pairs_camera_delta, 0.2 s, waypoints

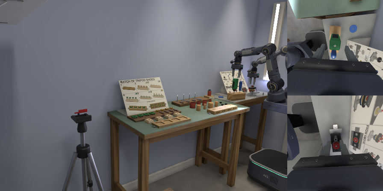R 1235 -137 2447, -1 97 22, -56 -19 80, 30. L 952 -202 2219, -3 97 22, -40 -22 89, 66. Base. Camera 548, 2 -97 -23

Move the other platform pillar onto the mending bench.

R: position x=-8 y=+18 z=+1 rotation rx=+0.0 ry=-0.1 rz=+0.3 | L: position x=+1 y=+0 z=+0 | base forward=+0 left=+0 turn_left=+0.0
